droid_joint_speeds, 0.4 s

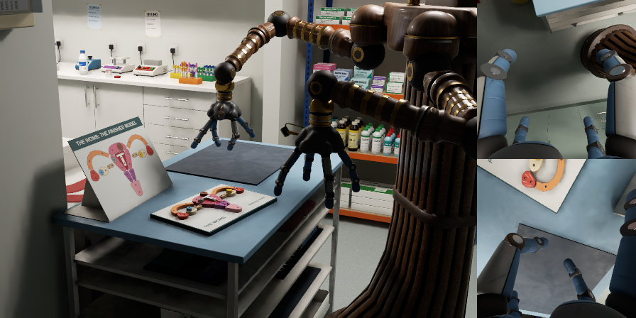R joints 59 103 -111 113 94 -66 111, 619 -334 158, 1 0 -100, 49 -87 0, 50, tips 0 -35 179, 146 0 158, 0 35 179, -146 0 157. L joints 86 78 -83 130 85 -103 132, 479 431 234, 0 0 -100, -2 -100 0, 195, tips 0 110 179, 110 0 179, 0 -110 179, -110 0 179. Torso joints 403. Base. Camera 964 1904 774, -17 -94 -29, -98 17 1

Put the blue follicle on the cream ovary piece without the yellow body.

[0.43, 0.07, 0.00, 0.12, 0.02, 0.04, -0.33, 0.74, 0.000, 0.000, 0.000, 0.000, 0.000, 0.000, 0.000, 0.000, 0.000, 0.000, 0.000, 0.000, -0.01, 0.00, 0.00, -0.01, 0.00, 0.00, 0.00, 0.00, 0.000, 0.000, 0.000, 0.000, 0.000, 0.000, 0.000, 0.000, 0.000, 0.000, 0.000, 0.000, -0.002, 0.000, 0.000, 0.000]
